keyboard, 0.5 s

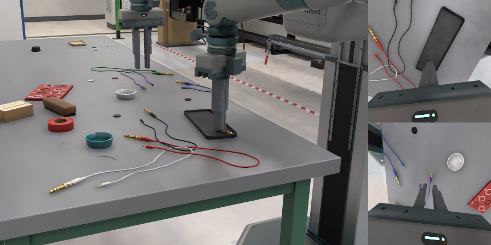R -125 313 1500, 0 100 0, -92 0 -39, 20. L 84 362 1082, 0 100 0, 66 0 75, 0. Base. Camera 387, 0 32 95, 100 -1 0

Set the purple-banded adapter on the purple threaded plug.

L> d4 r2 w5
